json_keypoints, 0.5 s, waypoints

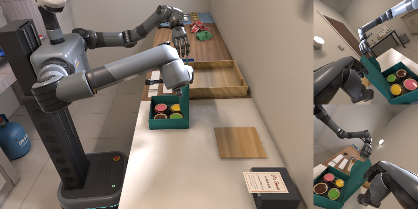R 576 -302 257, 13 36 -93, 29 88 38, 44, tips 17 16 123, 26 77 125, 6 77 125, -15 77 121. L 609 4 261, 4 -37 -93, -7 92 -38, 44, tips 17 -17 123, 26 -77 125, 6 -77 124, -15 -78 121. Base. Camera 478 -1053 712, 0 82 -57, 100 -5 -8
{"right": {"points": [560.7, -344.2, 368.3, 567.1, -329.7, 245.1, 585.7, -273.4, 269.4], "thumb": [16.6, 16.4, 123.3], "index": [26.3, 76.8, 124.6], "middle": [5.6, 77.1, 124.8], "ring": [-15.3, 77.4, 121.4]}, "left": {"points": [603.8, 48.8, 372.4, 606.7, 33.3, 249.2, 611.4, -25.6, 273.3], "thumb": [16.9, -16.7, 123.3], "index": [26.3, -76.8, 124.8], "middle": [5.6, -77.2, 124.5], "ring": [-15.3, -77.5, 121.0]}, "base": [0.0, 0.0, 0.000]}

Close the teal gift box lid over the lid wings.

{"right": {"points": [611.7, -359.5, 356.0, 588.6, -321.1, 240.1, 632.5, -280.0, 262.8], "thumb": [16.4, 16.1, 123.3], "index": [26.4, 77.0, 125.1], "ring": [-15.4, 77.2, 121.3]}, "left": {"points": [656.4, 51.4, 359.3, 625.9, 19.0, 243.4, 658.5, -31.0, 266.5], "thumb": [16.8, -16.9, 123.3], "index": [26.1, -76.3, 124.8], "middle": [5.6, -77.3, 124.5], "ring": [-15.4, -77.0, 121.1]}}
